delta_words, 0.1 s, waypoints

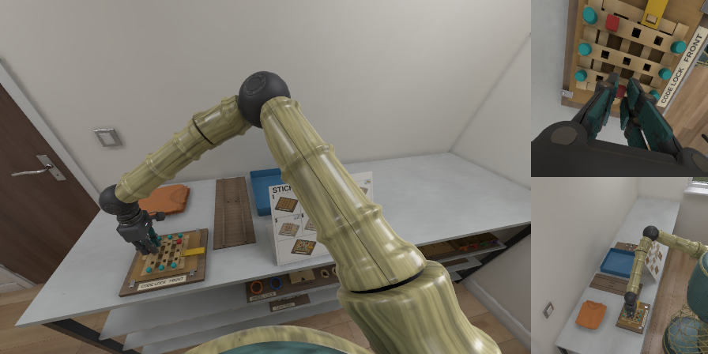R -411 579 359, 0 100 -2, 19 -2 -98, 14. Base. Camera 1501, 0 60 80, 100 0 0

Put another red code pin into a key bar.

R down 7 tipaway 0 close 14 B500500500
